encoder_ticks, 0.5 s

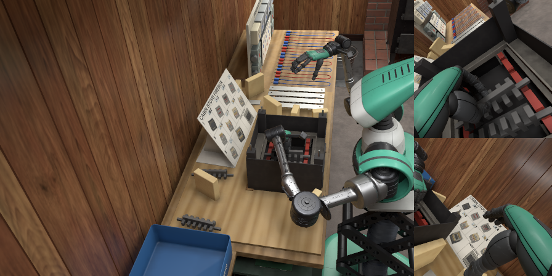R joints 25 48 53 124 99 -97 -8, 363 -362 314, 47 33 -82, 68 46 57, 96, tips 15 -12 123, 21 106 124, 4 106 125, -13 107 122, -28 104 102. L joints 95 39 -75 109 110 -66 -21, 403 -25 143, -9 -6 -99, 0 100 -6, 6, tips 16 -39 123, 21 -60 125, 5 -59 125, -12 -59 121, -28 -56 109. Torso joints 227. Base. Camera 258 1339 1360, 26 -73 -63, -96 -25 -11
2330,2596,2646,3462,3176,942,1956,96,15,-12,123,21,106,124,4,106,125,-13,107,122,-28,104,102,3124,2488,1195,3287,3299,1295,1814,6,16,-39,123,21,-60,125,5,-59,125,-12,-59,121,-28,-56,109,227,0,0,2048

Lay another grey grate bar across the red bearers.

2331,2596,2648,3462,3177,941,1957,96,15,-12,123,21,106,124,4,106,125,-13,107,122,-28,104,102,3163,2403,1190,3238,3292,1297,1863,0,19,-67,109,20,-44,119,5,-51,121,-12,-54,120,-28,-56,109,226,0,0,2048
